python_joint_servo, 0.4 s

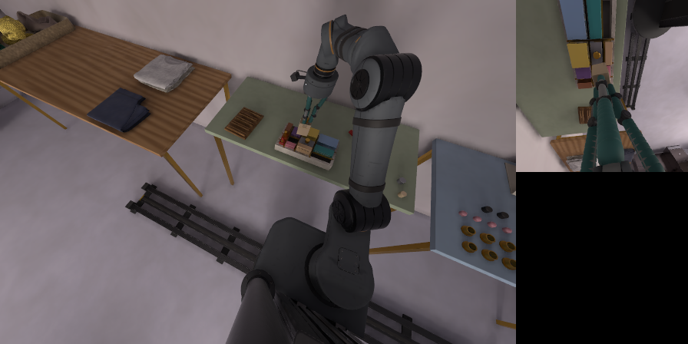R joints -5 -28 33 73 -26 89 56, 568 238 213, -1 0 -100, -77 -64 1, 17. Torso joints 758. Base. Camera -3 196 752, 42 20 -89, 43 -90 0
arm.servo_j([-0.082, -0.483, 0.572, 1.275, -0.449, 1.549, 0.981])
arm.gripper.move(0.017)
torso.move(0.758)
base.move(0.000, 0.000, 0.000)

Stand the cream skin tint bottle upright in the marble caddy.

arm.servo_j([-0.132, -0.475, 0.658, 1.261, -0.413, 1.447, 1.226])
arm.gripper.move(0.010)
